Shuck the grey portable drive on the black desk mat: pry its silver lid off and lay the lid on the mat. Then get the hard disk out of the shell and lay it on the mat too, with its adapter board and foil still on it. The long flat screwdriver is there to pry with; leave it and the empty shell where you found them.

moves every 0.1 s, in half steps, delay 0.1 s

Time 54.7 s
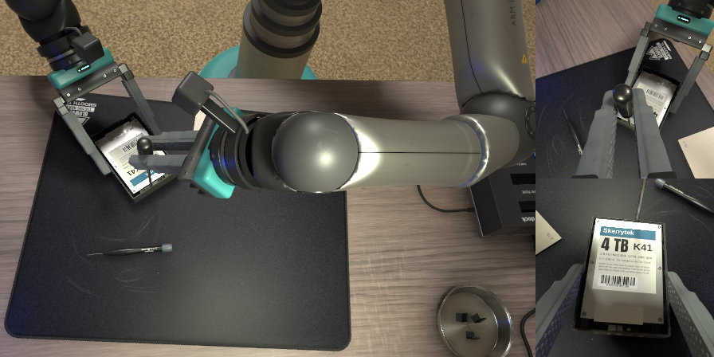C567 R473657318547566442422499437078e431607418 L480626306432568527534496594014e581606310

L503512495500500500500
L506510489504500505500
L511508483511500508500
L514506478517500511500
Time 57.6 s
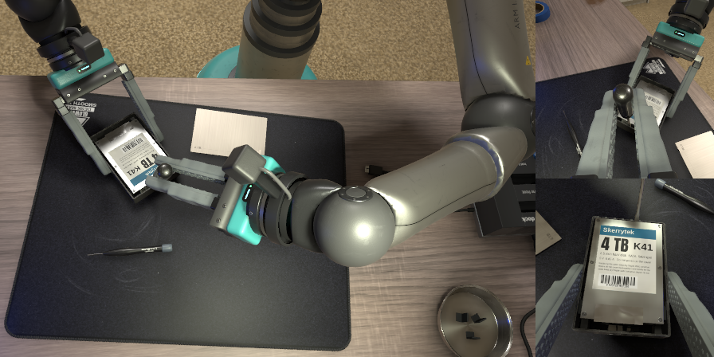C567 R473657318547566442423499437078e431607418 L485625300423551539535483592014e585609313

hold
hold
R497512505
R499504502505502503510
R499502502
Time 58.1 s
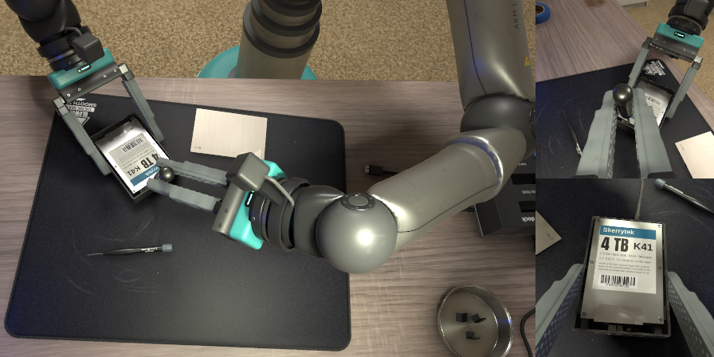C567 R473657318547566442422499437078e431607418 L485625299423550539535482592014e585609313

R500500500504500502500
hold
hold
hold
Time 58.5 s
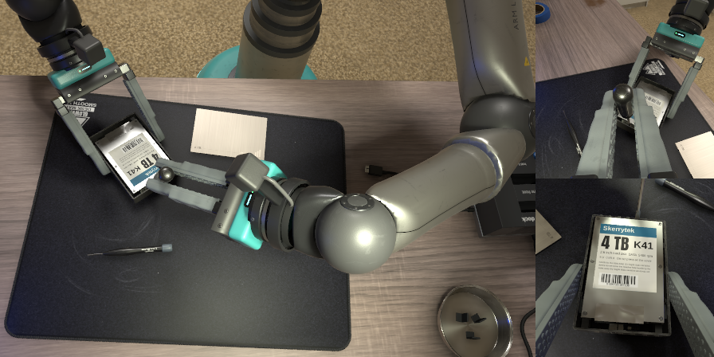C567 R473657318546568443422500437080e431606417 L485625299423550539535482592014e585609313

R496480503
R494460508
R485448515e485468517
R484444519500500500460 L503498499
